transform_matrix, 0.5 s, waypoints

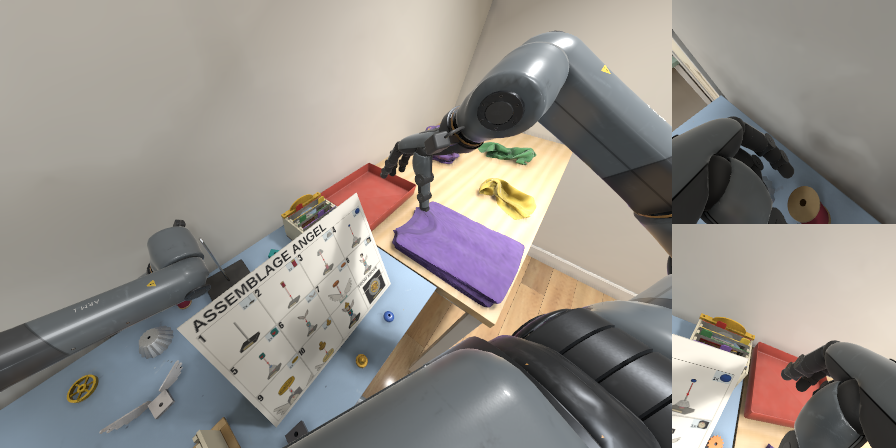R 400 -308 330, 0 0 -100, 100 0 0, 96, tips 17 -13 122, 29 106 123, 6 107 125, -18 107 121. L 528 242 78, 20 -2 -98, 5 -100 3, 29, tips 17 -15 124, 26 -77 125, 6 -44 75, -13 -40 66. Base. Head -24 47. Camera 123 -32 605, 63 -28 -73, -40 -91 0
right matrix: -0.001 1.000 -0.001 0.400 1.000 0.001 0.001 -0.308 0.001 -0.001 -1.000 0.330; gripper: 0.096; thumb: 0.017 -0.013 0.122; index: 0.029 0.106 0.123; middle: 0.006 0.107 0.125; ring: -0.018 0.107 0.121
left matrix: 0.978 0.045 0.202 0.528 0.050 -0.999 -0.020 0.242 0.201 0.029 -0.979 0.078; gripper: 0.029; thumb: 0.017 -0.015 0.124; index: 0.026 -0.077 0.125; middle: 0.006 -0.044 0.075; ring: -0.013 -0.040 0.066
base: 0.000 0.000 0.000
head: -0.416 0.813

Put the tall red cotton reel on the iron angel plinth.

left matrix: 0.978 0.044 0.204 0.533 0.050 -0.999 -0.020 0.244 0.203 0.030 -0.979 0.035; gripper: 0.028; middle: 0.006 -0.044 0.074
